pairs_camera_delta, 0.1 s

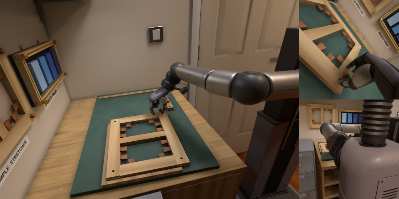R 39 55 741, 8 88 47, -98 14 -10, 19, tips 13 17 105, 12 60 106, 5 37 62, -8 34 55. Base. Camera 449, -8 -88 -46

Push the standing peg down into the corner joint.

position x=-1 y=+6 z=+3 rotation rx=+0.0 ry=+0.0 rz=+0.1 grip=-3 thumb thumb_x=-1 thumb_y=+3 thumb_z=-1 index index_x=+0 index_y=+0 index_z=+0 middle middle_x=+0 middle_y=-1 middle_z=+0 ring ring_x=+0 ring_y=+0 ring_z=+0 | base forward=+0 left=+0 turn_left=+0.0
